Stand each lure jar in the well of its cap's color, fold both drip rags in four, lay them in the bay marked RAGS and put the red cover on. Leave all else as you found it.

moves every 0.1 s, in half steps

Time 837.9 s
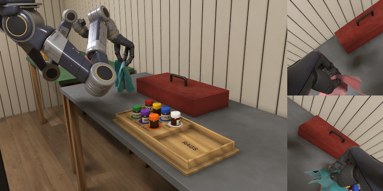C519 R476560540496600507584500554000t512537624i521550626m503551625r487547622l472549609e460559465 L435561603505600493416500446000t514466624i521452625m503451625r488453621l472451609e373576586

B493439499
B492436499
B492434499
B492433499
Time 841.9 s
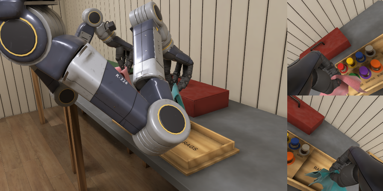C519 R521560446496600507585500553000t512538624i521550626m503551625r487547622l472549609e505559368 L480561509505600493415500447000t514466624i521452625m503451625r488453621l472451609e420576490

hold
hold
hold
hold
hold
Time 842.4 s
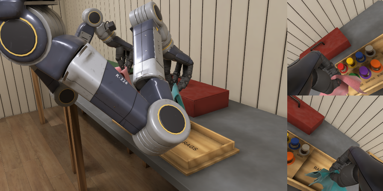C519 R521560446496600507585500553000t512538624i521550626m503551625r487547622l472549609e505559368 L480561509505600493415500447000t514466624i521452625m503451625r488453621l472451609e420576490

hold
hold
hold
hold
hold
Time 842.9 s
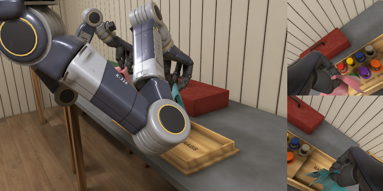C519 R521560446496600507585500553000t512538624i521550626m503551625r487547622l472549609e505559368 L480561509505600493415500447000t514466624i521452625m503451625r488453621l472451609e420576490

R500516500
R500536502
R501564504500498500500
R505584505
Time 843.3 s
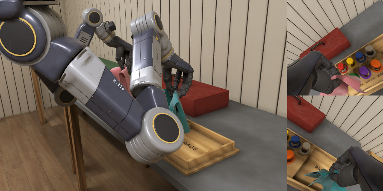C519 R521569447495600507584500554000t512538624i521550626m503551625r487547622l472549609e501564366 L480561509505600493415500447000t514466624i521452625m503451625r488453621l472451609e420576490

R504588503e450542474
R504580503e455532479
R513574509e464526489
R523570517e478516498
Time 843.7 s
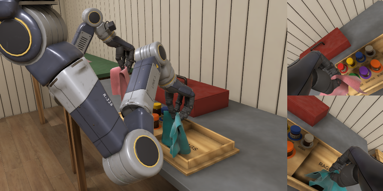C519 R523587448495600507584500554000t512538624i521550626m503551625r487547622l472549609e491572361 L480561509505600493415500447000t514466624i521452625m503451625r488453621l472451609e420576490

R536560524
R545552530
R551548533
R551548533
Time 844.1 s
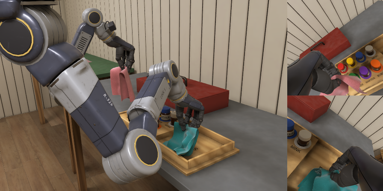C519 R533600454495600506584501554000t512538624i521550626m503551625r487547622l472549609e491572364 L481561509505600493415500447000t514466624i521452625m503451625r488453621l472451609e420576490

R551546533
R549544530
R538534524
R527522518e517486518
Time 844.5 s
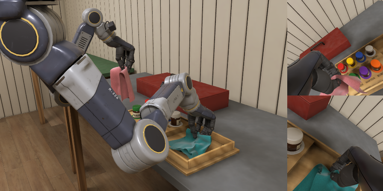C519 R544610461495600506584501554000t512538624i521550626m503551625r487547622l472549609e495570370 L481561509505600493415500447000t514466624i521452625m503451625r488453621l472451609e420576490

R514510511t504512496i500495498m501499499r500505501l499505500
Rt504500499i500507500m501508500r500510500l499511501
Rt503491500i500513501m501511500r499517500l500519501
Rt503489500i499515500m500512499r500512500l501514500
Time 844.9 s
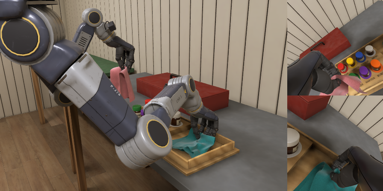C519 R546612462495600507584500554004t514537624i521555626m504558625r487556622l471559610e497568371 L480561509505600493415500447000t514466624i521452625m503451625r488453621l472451609e419576490

Rt501489501i500512500m500509500r501508500
Rt500496500i500505499r501505500l501503499
Rm500502500
hold
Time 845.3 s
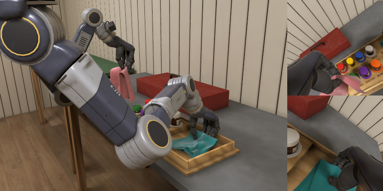C519 R546612462496600507584500554024t515528624i521566625m504566625r488565622l472568609e497569371 L480561509505600493415500447000t514466624i521452625m503451625r488453621l472451609e419576490

hold
hold
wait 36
R496482499
R495468497
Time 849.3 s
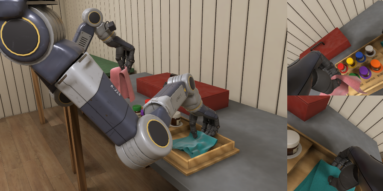C519 R545609462496600507584500554024t515528624i521566625m504566625r488566622l472568609e497568371 L481561509505600493415500447000t514466624i521452625m503451625r488453621l472451609e419576490

R484466491503500495500
R466474485506500489500
R444488474512500482500
R428500465515500477500e400560449
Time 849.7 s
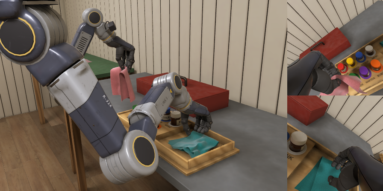C519 R537605458506599514584487553024t515528624i521566625m504566625r488566622l472568609e489574365 L481561509505600493415500447000t514466624i521452625m503451625r488453621l472451609e420576490

R429504467515500475500e382556458
R440504474513500476500
R457510483509498486500
R473518492505498495500
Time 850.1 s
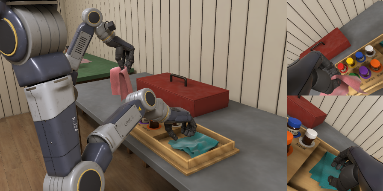C519 R526607454520595523580471552024t515528624i521566625m504566625r488566622l472568609e463584359 L480561509505600493415500447000t514466624i521452625m503451625r488453621l472451609e420576490

R487526495500500498500
R495528497
R496520497
hold
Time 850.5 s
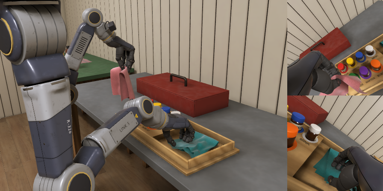C519 R525612453521595522580470552024t515528624i521566625m504566625r488566622l472568609e457585359 L481561509505600493415500447000t514466624i521452625m503451625r488453621l472451609e420576490

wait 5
R498500498
hold
hold
hold
R498498498
hold
hold
hold
hold
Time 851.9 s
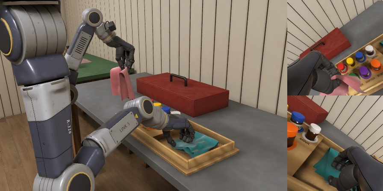C519 R525612453520595522580471552024t515528624i521566625m504566625r488566622l472568609e457585359 L480561509505600493415500447000t514466624i521452625m503451625r488453621l472451609e420576490

hold
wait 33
R498500498
R498508498
R498512498
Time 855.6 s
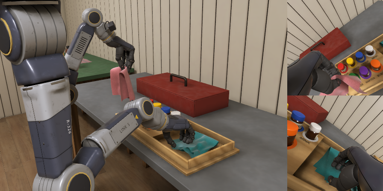C519 R525613453520595522580471552023t515528624i521566625m504566625r488566622l472568609e457585359 L480561509505600493415500447000t514466624i521452625m503451625r488453621l472451609e420576490

R496504499r500498500l500498500
Rt500505500i500498500m500499500r500495500l500496500
Rt501509498i500496499l500496500
Rt501511497i500494498m500497499l500497500
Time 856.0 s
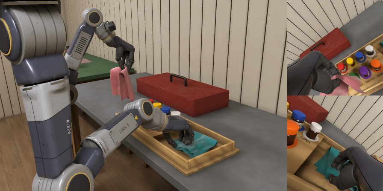C519 R525613453520595522580471552016t515534623i521563625m504566625r488562622l472564609e457585359 L480561509505600493415500447000t514466624i521452625m503451625r488453621l472451609e420576490

R495500503t501506498i500496499r500498500l500497500
R493502507t500500501i500499500m500499500l500498500
R490502510t499496502i500502501
R489500514t499495502r500499500
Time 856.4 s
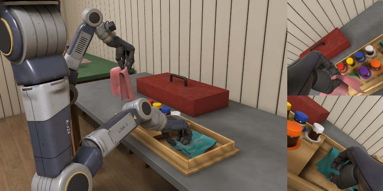C519 R524614455520595522580471552012t515536623i521562624m504564625r488561622l472562609e456586361 L480561509505600493415500447000t514466624i521452625m503451625r488453621l472451609e420576490

R489500516r500498500l500499500
R487500516
R489502512t500497501l500499500
R492502509
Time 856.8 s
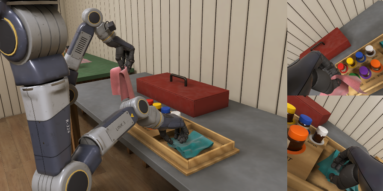C519 R522614459521595522580471552014t514535623i521562625m504564625r488559622l472561609e455586364 L480561509505600493415500447000t514466624i521452625m503451625r488453621l472451609e420576490

Ri500501501
R496502499t501497501
hold
Ri500499500m500499501r500499500l500499500
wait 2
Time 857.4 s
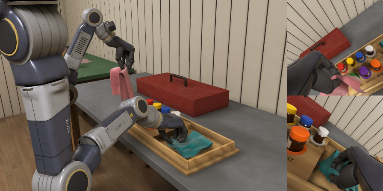C519 R521614459521595522580471552013t515535623i521563625m504563626r488558622l472560609e455586364 L480561509505600493415500447000t514466624i521452625m503451625r488453621l472451609e420576490

Rm500499500r500499500l500499500
Ri500499500
hold
Rt500498501
Rr500499500
Rm500499500l500499500
hold
Ri500499500r500499500
Rm500499500
Rt501498501
Rl501499500
Rr500499500
Rt501499500i500499500m500499500
Rl500499500
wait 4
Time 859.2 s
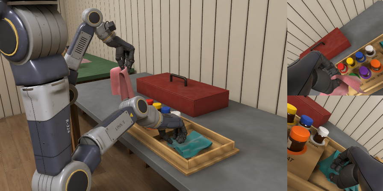C519 R521614459520595522580471552009t515536624i521560625m504560625r488556622l473557609e455586364 L480561509505600493415500447000t514466624i521452625m503451625r488453621l472451609e420576490

hold
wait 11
R498502502
R496502507
R494502511
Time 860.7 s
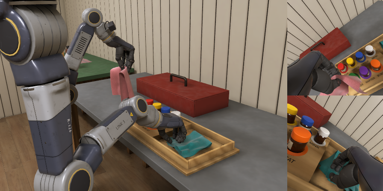C519 R521614460520595522580471552009t515536623i521560625m504560625r488555622l473557609e456586364 L480561509505600493415500447000t514466624i521452625m503451625r488453621l472451609e420576490

R491500513
R494500511
R494502509
R495500505
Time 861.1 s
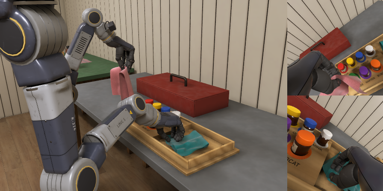C519 R519614463521595522580471552009t515536623i521560625m504560625r488555622l473557609e459586365 L480561509505600493415500447000t514466624i521452625m503451625r488453621l472451609e420576490

R498500502
hold
hold
hold
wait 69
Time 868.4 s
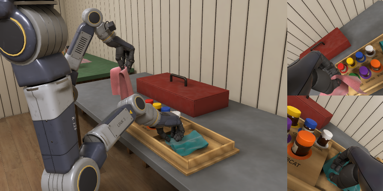C519 R519614463520595522580471552009t515536623i521560625m504560625r488555622l473557609e459586365 L480561509505600493415500447000t514466624i521452625m503451625r488453621l472451609e420576490

hold
hold
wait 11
R498484500t500498501 L507498485
R498464498t500496501i500502500m500502500r500504500l500504500 L519498465
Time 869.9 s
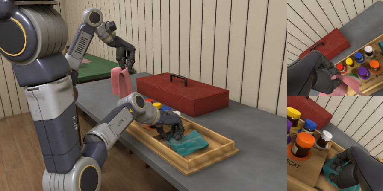C519 R519611463520595522580471552010t515535624i521560625m504560625r488555622l473557609e460586365 L482561507505600493415500447000t514466624i521452625m503451625r488453621l472451609e420576489

R501432494t500493501i500506500m500505500r500508500l500507500 L535500440
R503412486t500492500i500507500m500507500r500510499l499511500e550488496 L547498420
R506418458500504502500r500508500l500510500e529492489 L555498409
R513436427497508505500r500506500 L556498405
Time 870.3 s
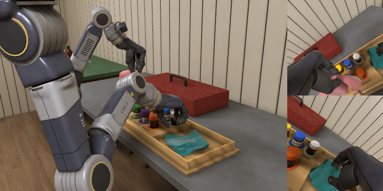C519 R521595457520596521582472550025t515527624i521567625m504567625r488566622l472568609e466584364 L493561490504600493415500447000t514466624i521452625m503451625r488453621l472451609e426575485

R519458408497508505500r500503500 L556498405500498500500
R521474398495508505500e440508484 L556498405
R521480396495510505500e445506489 L556498405
R521480396495510505500 L556498407
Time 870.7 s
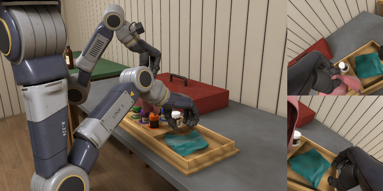C519 R526588434517597517586476545026t515526624i521567625m504568626r488568621l472570609e455586361 L506560469504600493416500446000t514466624i521452625m503451625r488453621l472451609e436570479

R521482396494510507500 L555498409
R519482396494510507500 L555500409
R519482396495510505500 L553508409500500498500
R519480398495510505500e507488455 L548520416
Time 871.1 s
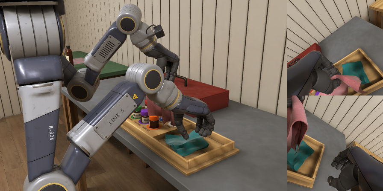C519 R531584411514598513590482539026t515526624i521567625m504568626r488568621l472570609e451585356 L518562448504600493416500446000t514466624i521452625m503451625r488453621l472451609e445564470

R519480398494510507500 L531552449
R521480398494510507500e511488466 L513582484
R520480400495510505500e508496489 L509590506
R520480400495510505500e513498498 L515580515
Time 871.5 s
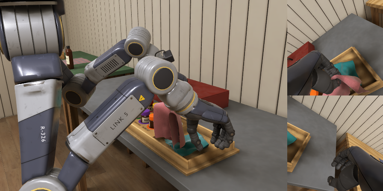C519 R535580388510599509594488533026t515526624i521567625m504568626r488568621l472570609e453583349 L523579445504600493416500446000t514466624i521452625m503451625r488453621l472451609e441568467

R521480398497510505500e521496496 L525570519
R521480398497510505500e528494493 L532564523
R521482398494510507500e531488480 L539560528
R521480398494510507500 L544554533
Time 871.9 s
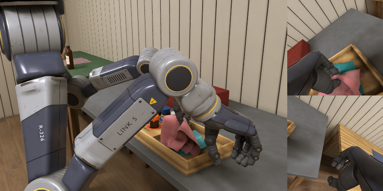C519 R540576365505600505596493526026t515526624i521567625m504568626r488568621l472570609e458581347 L532593450504600493416500446000t514466624i521452625m503451625r488453621l472451609e439570468

R521478396495510505500e529476459 L548552534
R519480396495510505500e530478465 L548550534
R518480402495510505500 L548548534
R518480410495508505500 L546546534
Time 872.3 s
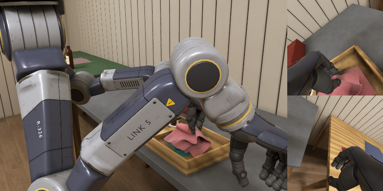C519 R545572342501600502598498519026t515526624i521567625m504568626r488568621l472570609e464576338 L543605457504600493416500446000t514466624i521452625m503451625r488453621l472451609e442567469

R514484429495506503500 L537536528
R507490455498506502500 L527524520t503483495
R500494480 L512512511t503488496i499504498m501499499r499495501l499495501
L501502504t502498499i500491501m501490500r499486502l499488501
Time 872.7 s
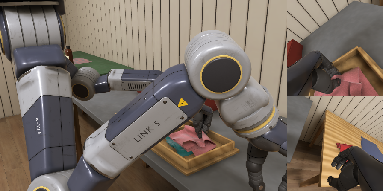C519 R547570334500600501599500516026t515526624i521567625m504568626r488568621l472570609e467572333 L548610461504600493416500446000t514466624i521452625m504450624r487451622l472449610e446563469

R496498499 Lt501505501i500484501m501486501r500483500l499481501
Lt502507500i500482501m500487500r501489500l500487500
Lt501507501i500485500m500491501r501493499l501493499
Li500493499r500496500l501497499
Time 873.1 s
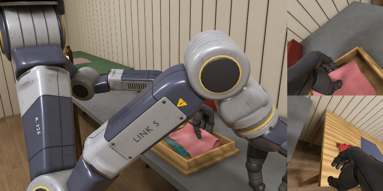C519 R547570334500600500599500516026t515526624i521567625m504568626r488568621l472570609e467572333 L548610461505600493416500446023t515472624i521434626m504435625r488436622l472434610e446563469

Lt500501500i500499499
hold
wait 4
R497498504
hold
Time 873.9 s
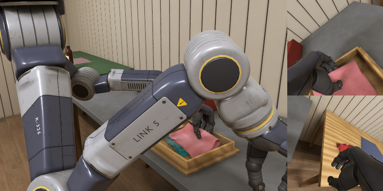C519 R547570334500600500599500516026t515526624i521567625m504568626r488568621l472570609e467572333 L548610461505600493416500446023t515472624i521434625m504434625r487434622l472432609e446563469

hold
R496498501
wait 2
L498482500
L493466503
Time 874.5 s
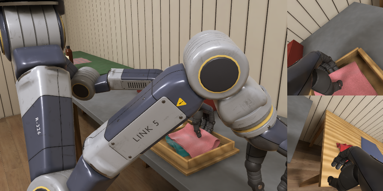C519 R547570334500600500599500516026t515526624i521567625m504568626r488568621l472570609e467572333 L548608461505600493416500446024t515472624i521434625m504434625r487434622l472432609e446563469

L469464510
L448476516
L454504515
L474532509
